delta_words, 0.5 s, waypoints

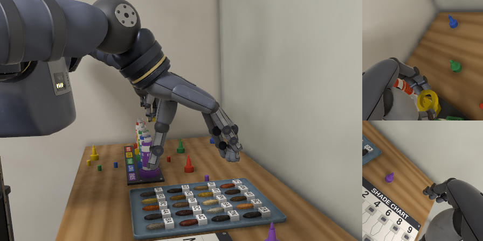R 8 158 556, 0 100 0, 95 0 30, 96, tips 15 -12 123, 21 106 124, 4 106 125, -13 107 122, -28 104 102. L -115 234 1379, 0 100 0, -33 0 -94, 29, tips 15 -22 124, 25 -65 126, 6 -67 125, -10 -42 56, -22 -42 51. Base. Camera 395, -1 18 98, 100 5 0

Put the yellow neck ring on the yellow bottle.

R right 0 L left 46 down 4 away 59 ccw 10 close 15t503489498i499507498m500504499r500500500l501500501 B500500500
